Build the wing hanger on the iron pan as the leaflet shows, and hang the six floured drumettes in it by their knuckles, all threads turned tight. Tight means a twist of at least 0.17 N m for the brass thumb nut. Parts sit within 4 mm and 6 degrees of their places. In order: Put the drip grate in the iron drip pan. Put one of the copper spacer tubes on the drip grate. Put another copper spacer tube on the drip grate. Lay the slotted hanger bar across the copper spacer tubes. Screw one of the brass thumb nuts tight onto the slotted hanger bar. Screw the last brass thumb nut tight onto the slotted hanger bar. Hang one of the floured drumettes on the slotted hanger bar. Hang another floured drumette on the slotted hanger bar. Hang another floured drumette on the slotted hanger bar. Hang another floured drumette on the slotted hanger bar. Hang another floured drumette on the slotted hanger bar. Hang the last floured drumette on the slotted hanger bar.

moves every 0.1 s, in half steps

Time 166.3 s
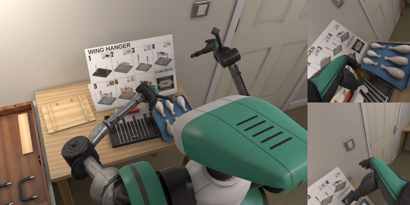C549 R569705510440564549563500577096t515488623i521606624m504606625r487607622l472604602e622735421 L519759471499600499469499405016t517469624i524438625m506437624r490460560l479460554e460715382

L498500504500606500500i499504499r500499497l500499498
L498498504499602497500t498488497l500499498
L500498504499602497500
L502498505499608497500t497488497r499499499l500499499
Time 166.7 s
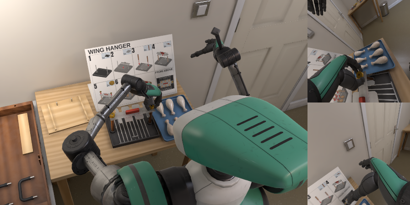C549 R569705510441564549563500577096t515488623i521606624m504606625r487607622l472604602e622735421 L519759471499600499415499448016t517469624i523438625m506437624r491459557l479459551e460711385

L503500504501610498500
L504500505501604498500e587466563
L504500505500594500500r500499499
L505498503500574500500
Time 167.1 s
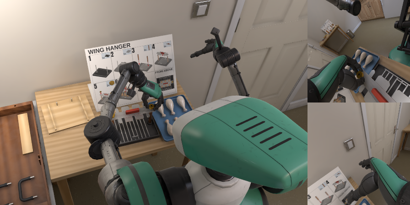C549 R569705510441564549563500577096t515488623i521606624m504606625r487607622l472604602e622735422 L519759471499600500401499513016t517469624i523438625m506437624r490458557l478458551e476706396

L506498501499542497500
Lt496488496m500504499r500499499
hold
hold
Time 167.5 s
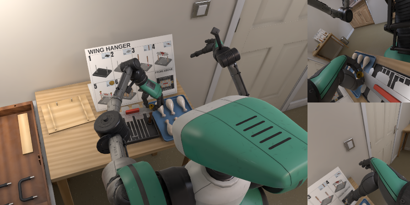C549 R568705510441564549563500577096t515488623i521606624m504606625r487607622l472604602e622735422 L519759471500600500403500524016t516469624i523438625m506437624r490457556l478458551e483703400

L508498502500498500500t496490497i500503499m500503499
L507498504500490500500t499496499i500501500m500501500
L504500505500460500500t501500500i500499500m500499500
L503498504500430500500t500501500i500498500
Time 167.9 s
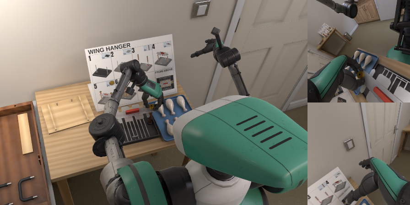C549 R569705510440564549563500577096t515488623i521606624m504606625r487607622l472604602e622735422 L519759471499600500400499506019t517471624i524437625m506437625r490457556l478458551e479705398

L502498501501410498500t499501500i500498500m500498500e399528443
L500498500501400498500t500501500i500498500m500497500
L499498497501394498500m500498500
L502500496501396498500
